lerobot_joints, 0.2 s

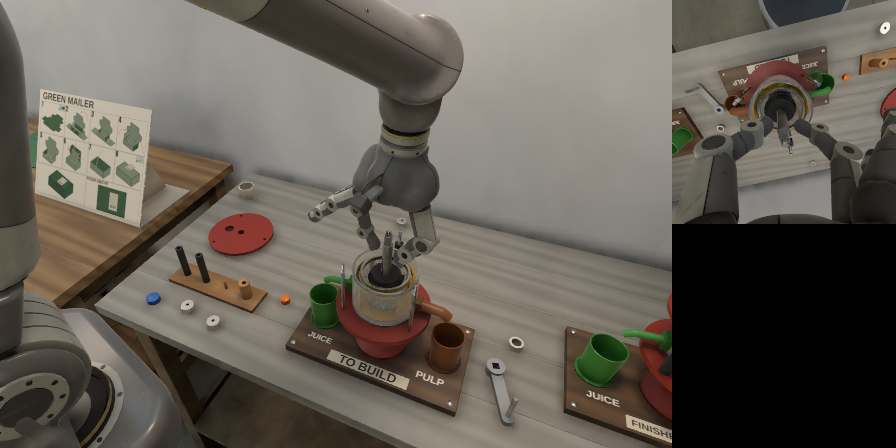R joints 4 12 -20 108 -12 74 -138, 505 -160 246, 0 7 -100, 1 100 7, 28, tips 0 -27 175, 30 124 157, 0 24 178, -30 125 157. Torso joints 703. Base. Camera 98 -404 658, 60 51 -61, 63 -77 -3
{"j1.pos": 4.0, "j2.pos": 12.3, "j3.pos": -20.3, "j4.pos": 107.6, "j5.pos": -11.5, "j6.pos": 73.8, "j7.pos": -138.3, "grip.pos": 18, "thumb_x.pos": 0.0, "thumb_y.pos": -26.7, "thumb_z.pos": 175.4, "index_x.pos": 30.3, "index_y.pos": 124.3, "index_z.pos": 157.0, "middle_x.pos": 0.0, "middle_y.pos": 24.2, "middle_z.pos": 177.6, "ring_x.pos": -30.3, "ring_y.pos": 124.7, "ring_z.pos": 157.0, "t1.pos": 703.5, "forward.pos": 0.0, "left.pos": 0.0, "turn_left.pos": 0.0}

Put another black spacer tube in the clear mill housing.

{"j1.pos": 3.9, "j2.pos": 10.8, "j3.pos": -20.3, "j4.pos": 105.4, "j5.pos": -13.9, "j6.pos": 78.1, "j7.pos": -138.9, "grip.pos": 18, "thumb_x.pos": 0.0, "thumb_y.pos": -26.4, "thumb_z.pos": 175.3, "index_x.pos": 30.3, "index_y.pos": 124.4, "index_z.pos": 156.9, "middle_x.pos": 0.0, "middle_y.pos": 24.4, "middle_z.pos": 177.6, "ring_x.pos": -30.3, "ring_y.pos": 124.5, "ring_z.pos": 157.0, "t1.pos": 703.6, "forward.pos": 0.0, "left.pos": 0.0, "turn_left.pos": 0.0}
